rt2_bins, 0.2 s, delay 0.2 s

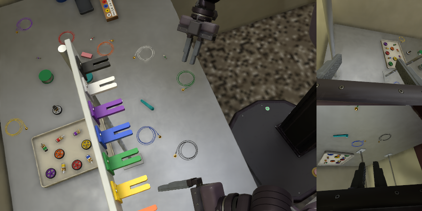R 335 -298 178, 62 48 -62, -55 83 10, 15. L 615 82 332, 73 -39 -55, -31 -92 24, 110. Camera 618 131 1020, -14 -37 -92, -87 49 -7

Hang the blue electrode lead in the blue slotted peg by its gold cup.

0 136 137 120 125 142 101 220 118 130 122 135 134 130 0
